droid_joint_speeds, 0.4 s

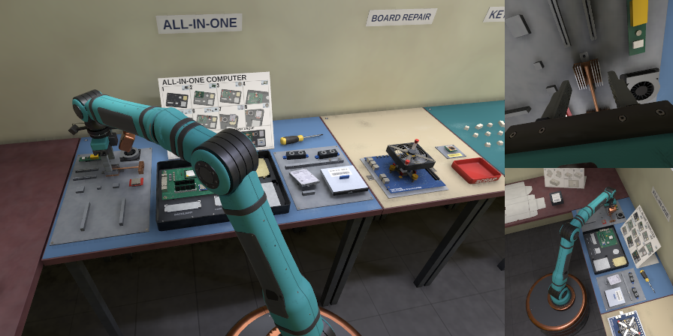R joints -49 24 77 0 78 132, 613 628 47, 0 0 -100, 99 12 0, 58. Camera -293 213 786, 75 -8 -65, -7 -100 3

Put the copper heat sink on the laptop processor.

[0.00, 0.00, 0.00, 0.00, 0.00, 0.00, 0.47]
